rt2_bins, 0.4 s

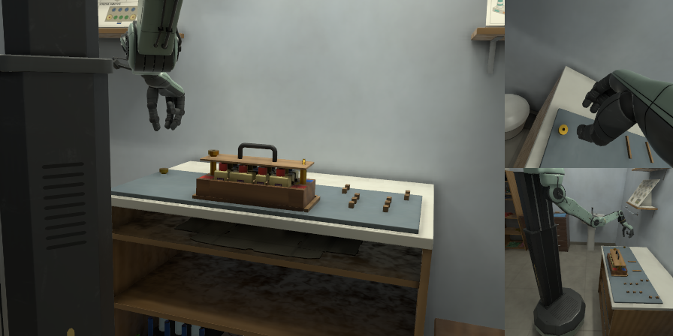R 382 712 163, 0 0 -100, 93 36 0, 36, tips 19 28 148, 31 84 150, 8 84 150, -13 48 80. Base. Camera -251 -663 327, 56 80 -19, 82 -57 3

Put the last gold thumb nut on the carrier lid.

0 128 127 100 128 128 128 175 128 128 128 128 128 128 128 128 128 128 128 128 128 128 128
